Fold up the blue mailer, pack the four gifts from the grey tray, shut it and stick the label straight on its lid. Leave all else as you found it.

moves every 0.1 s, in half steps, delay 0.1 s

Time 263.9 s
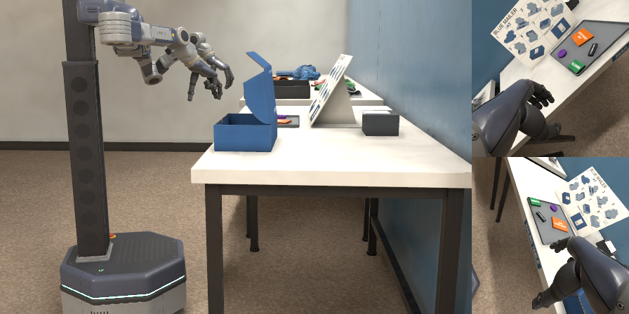C512 R466541722500600500579500562096t515487623i524606624m506606626r490540566l479539560e409482637 L477540840500600500404500529041t515481624i521425626m504425625r487424622l473423609e393527881

R498498499
hold
hold
hold
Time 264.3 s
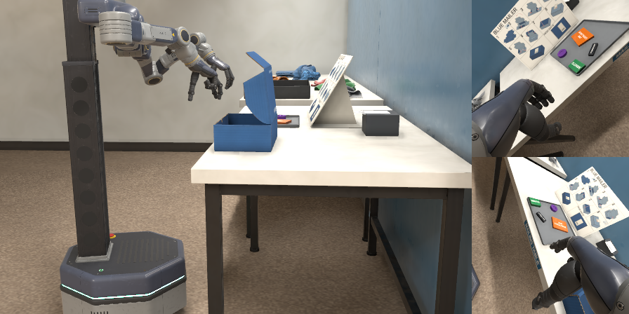C512 R467541722500600500579500562096t515487623i524606624m506606626r490540566l479539560e409482637 L477540840500600500404500529041t515481624i521425626m504425625r487424622l473423609e393527881

hold
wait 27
R535504523500492500500
R573510545500484500500t500502501i500498501m500498500
R589514553500482500500e626510532
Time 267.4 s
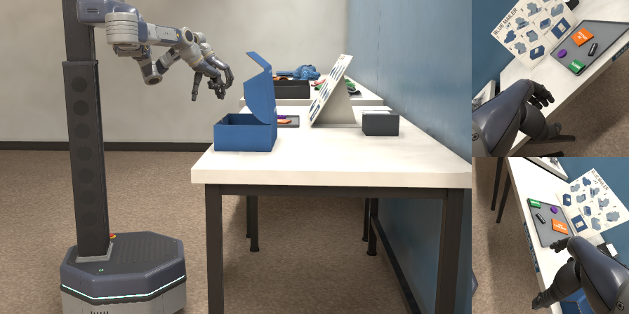C512 R474542727500600500575500566096t515488623i524605624m506606626r490540566l479539560e422484639 L477540840500600500404500529041t515481624i521425626m504425625r487424622l473423609e393527881

R589514553500482500500e609510537
R588512552501482498500e598518542
R586510552501482498500t500502501i500498501m500498500e589522546
R586510552501484498500t500506502i500496501l500500499e583522552
